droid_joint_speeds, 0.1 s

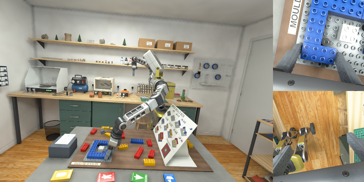R joints 9 126 20 104 -46 105 -156, 297 -358 1283, 0 0 -100, 0 -100 0, 110. L joints 67 69 -96 46 -64 47 -34, 466 620 855, 34 -1 -94, -3 -100 0, 69. Torso joints 467. Base. Camera 373 1304 1379, -8 -98 -18, -100 7 7

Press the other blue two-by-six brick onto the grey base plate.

[0.00, 0.00, 0.00, 0.00, 0.00, 0.00, 0.00, 0.00, 0.14, 0.10, -0.02, 0.15, -0.13, 0.08, 0.12, 0.37, 0.001, 0.000, 0.000, 0.00]
